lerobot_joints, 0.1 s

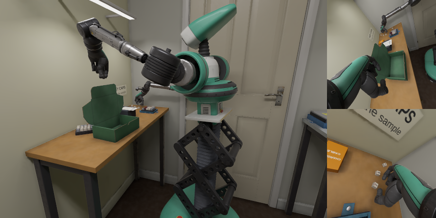R joints 61 19 -44 57 25 -64 35, 699 -197 29, 0 0 -100, 99 -16 0, 17, tips 17 24 107, 17 69 108, 7 44 74, -10 40 66, -22 39 59. L joints 82 108 -52 106 128 -86 -44, 329 438 326, 1 0 -100, -65 76 -1, 16, tips 17 -25 107, 17 -69 108, 7 -43 74, -10 -40 66, -21 -39 60. Torso joints 282. Base. Camera -319 926 392, 54 -80 -26, -83 -56 0
{"right_j1.pos": 60.9, "right_j2.pos": 19.3, "right_j3.pos": -44.4, "right_j4.pos": 56.9, "right_j5.pos": 25.5, "right_j6.pos": -64.4, "right_j7.pos": 35.0, "right_grip.pos": 18, "right_thumb_x.pos": 17.5, "right_thumb_y.pos": 24.5, "right_thumb_z.pos": 106.5, "right_index_x.pos": 17.0, "right_index_y.pos": 69.4, "right_index_z.pos": 107.6, "right_middle_x.pos": 6.6, "right_middle_y.pos": 43.9, "right_middle_z.pos": 74.1, "right_ring_x.pos": -9.7, "right_ring_y.pos": 40.0, "right_ring_z.pos": 66.0, "right_little_x.pos": -21.5, "right_little_y.pos": 38.8, "right_little_z.pos": 59.4, "left_j1.pos": 82.2, "left_j2.pos": 108.2, "left_j3.pos": -52.3, "left_j4.pos": 105.9, "left_j5.pos": 128.2, "left_j6.pos": -86.4, "left_j7.pos": -43.6, "left_grip.pos": 17, "left_thumb_x.pos": 16.9, "left_thumb_y.pos": -25.1, "left_thumb_z.pos": 106.5, "left_index_x.pos": 17.3, "left_index_y.pos": -69.4, "left_index_z.pos": 107.5, "left_middle_x.pos": 6.6, "left_middle_y.pos": -43.1, "left_middle_z.pos": 74.3, "left_ring_x.pos": -9.9, "left_ring_y.pos": -40.2, "left_ring_z.pos": 65.6, "left_little_x.pos": -21.2, "left_little_y.pos": -39.4, "left_little_z.pos": 59.6, "t1.pos": 282.2, "forward.pos": 0.0, "left.pos": 0.0, "turn_left.pos": 0.0}

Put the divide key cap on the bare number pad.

{"right_j1.pos": 60.9, "right_j2.pos": 17.8, "right_j3.pos": -44.9, "right_j4.pos": 54.5, "right_j5.pos": 24.7, "right_j6.pos": -62.7, "right_j7.pos": 35.3, "right_grip.pos": 13, "right_thumb_x.pos": 17.5, "right_thumb_y.pos": 28.5, "right_thumb_z.pos": 106.5, "right_index_x.pos": 17.5, "right_index_y.pos": 65.4, "right_index_z.pos": 107.6, "right_middle_x.pos": 5.7, "right_middle_y.pos": 43.1, "right_middle_z.pos": 73.5, "right_ring_x.pos": -9.7, "right_ring_y.pos": 40.1, "right_ring_z.pos": 66.0, "right_little_x.pos": -21.3, "right_little_y.pos": 38.8, "right_little_z.pos": 59.4, "left_j1.pos": 82.2, "left_j2.pos": 108.2, "left_j3.pos": -52.3, "left_j4.pos": 105.9, "left_j5.pos": 128.2, "left_j6.pos": -86.4, "left_j7.pos": -43.6, "left_grip.pos": 17, "left_thumb_x.pos": 16.6, "left_thumb_y.pos": -24.9, "left_thumb_z.pos": 106.8, "left_index_x.pos": 16.4, "left_index_y.pos": -69.6, "left_index_z.pos": 107.3, "left_middle_x.pos": 6.6, "left_middle_y.pos": -43.1, "left_middle_z.pos": 74.4, "left_ring_x.pos": -9.9, "left_ring_y.pos": -40.3, "left_ring_z.pos": 65.7, "left_little_x.pos": -21.6, "left_little_y.pos": -39.5, "left_little_z.pos": 58.8, "t1.pos": 282.2, "forward.pos": -0.1, "left.pos": 0.0, "turn_left.pos": 0.0}
